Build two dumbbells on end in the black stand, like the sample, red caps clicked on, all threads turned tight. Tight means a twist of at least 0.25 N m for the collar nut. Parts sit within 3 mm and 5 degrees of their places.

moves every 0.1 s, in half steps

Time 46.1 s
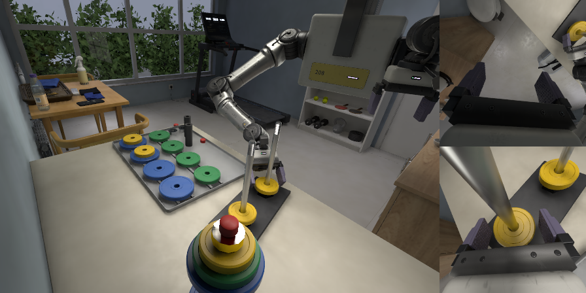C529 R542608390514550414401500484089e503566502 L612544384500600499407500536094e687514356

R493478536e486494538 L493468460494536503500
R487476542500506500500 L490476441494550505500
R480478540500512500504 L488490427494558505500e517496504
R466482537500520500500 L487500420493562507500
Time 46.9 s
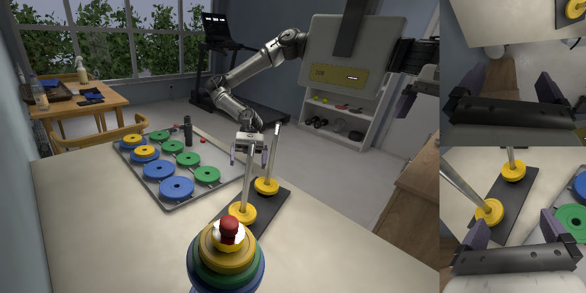C529 R525600406488550414401500514093e501567521 L607541355488599496465499594094e691515357

R411500524500546500500 L485514421495564510500
R414502522500542500500 L484514423498564510500
R423506519500538500500 L485512424499564511500
R434512517500532500500 L488512427501562510500
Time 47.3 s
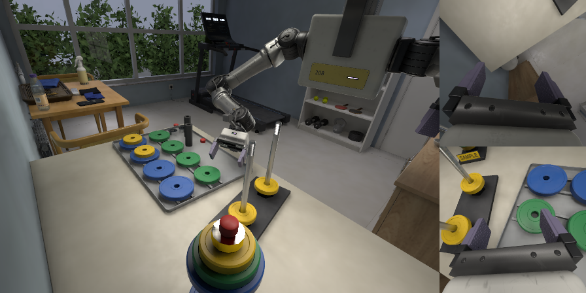C529 R507601411462550423411500545093e502569525 L604544338480598503512500599094e689518357

R450518513500526500500 L489512432501556510500e469500493
R464524511500520500500 L489510440501546507500
R476526506500512503500 L491508449500532506500
R487522504 L493506463500518503500
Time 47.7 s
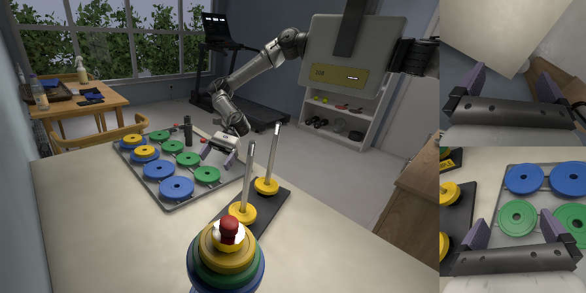C529 R498606413450550429418500558093e504572526 L601546324477597512545500589094e683519356

R496514501500502500500 L495504477500508500500
R500506500 L498502489
R500502500
hold
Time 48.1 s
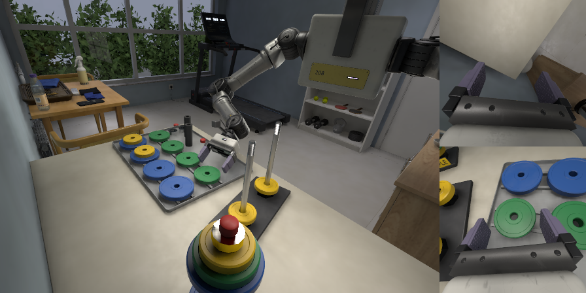C529 R497608414449550430419500558093e504573526 L601546321478597512549500587094e680519355

hold
hold
R501506499
R501514499
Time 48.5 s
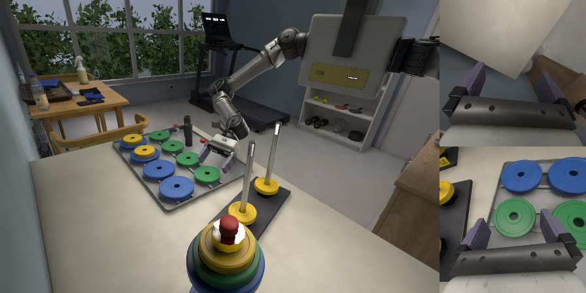C529 R497609414449550430419500558093e505573525 L601546321478597512548500587094e681519355

R500516497
R496514496
R491512490
R488508484
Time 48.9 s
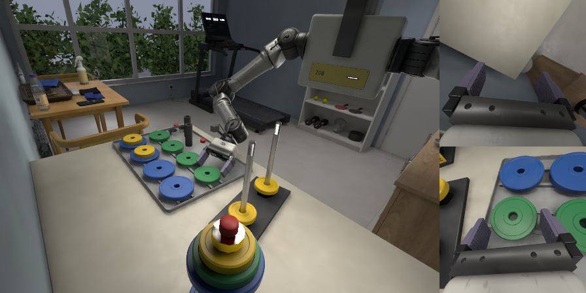C529 R496612412449550430419500558093e506574524 L601546321478597512548500587094e681519355

R488502481
R487500480
R488502484
R491506490
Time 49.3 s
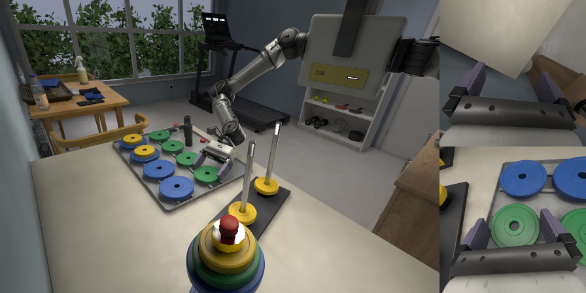C529 R493612408450550430419500558093e506574521 L601546321478597512548500587094e681519355

R496508496
R497508497
hold
R501502499
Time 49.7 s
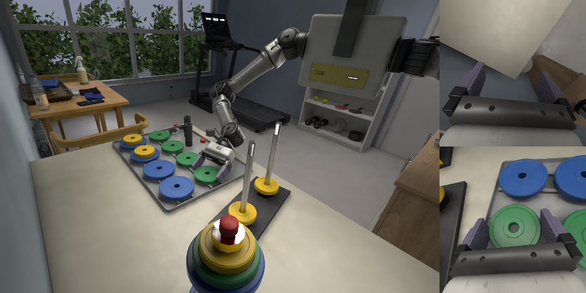C529 R493613407450550430419500558093e506575520 L601546321478597512548500587094e681519355

R501500499500500500460
R500500500500500500460
R500500500500500500460
hold
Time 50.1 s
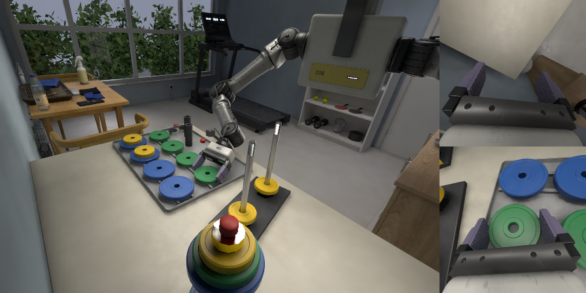C529 R493613407449550430419500558090e506575520 L601546321478597512548500587094e681519355

R500500500500500500490
R500500500500500500490
R500500500500500500490
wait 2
R500486500
R503468500
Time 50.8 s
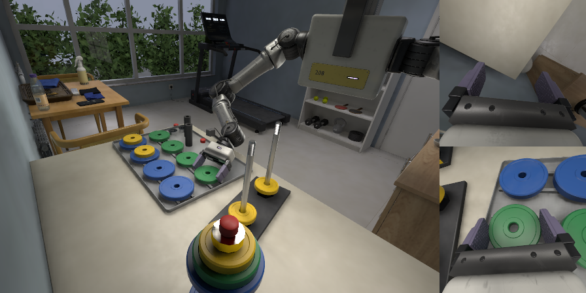C529 R493612408450550430419500558090e506574520 L601547321478597512548500587094e681519355

R510440499500496500500
R520422501499490501500
R548418502499482501500
R580422505499474501500
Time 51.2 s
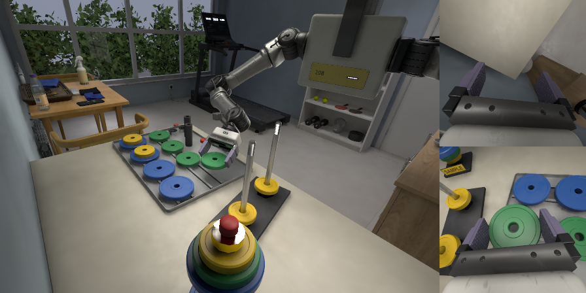C529 R501597408457550425413500550090e501568521 L601546321478597512548500587094e681519355

R607432508500468500500
R617438510500466500500e494492503
R620444510497466500500e500498494
R621446508497466500500
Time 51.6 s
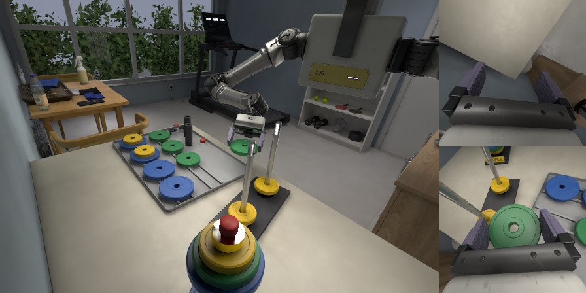C529 R527585411476550417404500527090e500566522 L601546321478597512548500587094e681519355

R624446506499466501500
R625446500500466500500
R625446492499466499500
R624446487497466500500
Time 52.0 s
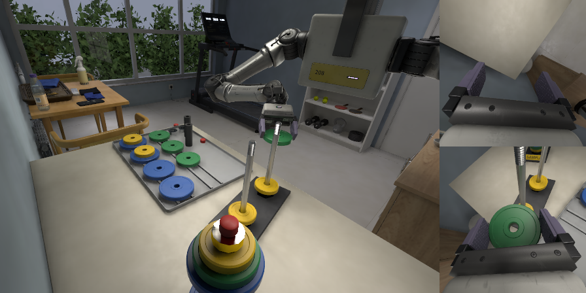C529 R553574411498551414400500503090e500565512 L601547321478597512548500587094e681519355

R623444480497466500500
R620444472500466500500
R618446463500466500500e532490392
R614446458499466499500e539484391
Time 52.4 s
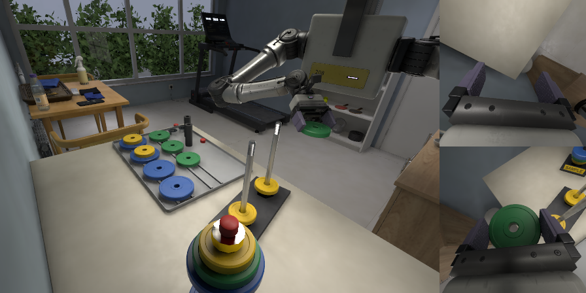C529 R579563404519551416403500478090e505564491 L601546321478597512548500587094e681519355

R611446453499466499500
R609446447497466500500
R607446443497468500500
R603448441500468500500e557456405
